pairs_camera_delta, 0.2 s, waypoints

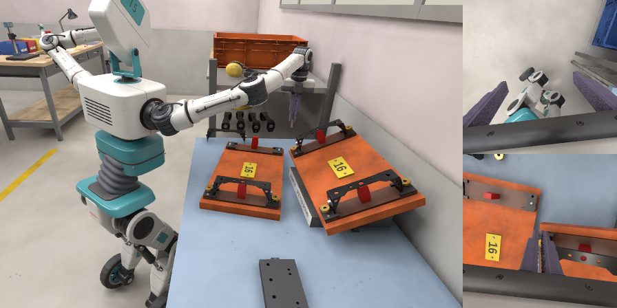R 264 -155 1198, -4 88 47, 99 10 -10, 6. L -539 -354 1432, -4 88 47, 93 -15 35, 128. Base. Camera 1497, 4 -88 -47

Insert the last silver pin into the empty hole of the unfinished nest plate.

R: position x=-13 y=+12 z=+45 rotation rx=+0.4 ry=+0.9 rz=+0.5 grip=-6 | L: position x=+0 y=+0 z=+0 | base forward=+0 left=+0 turn_left=+0.0
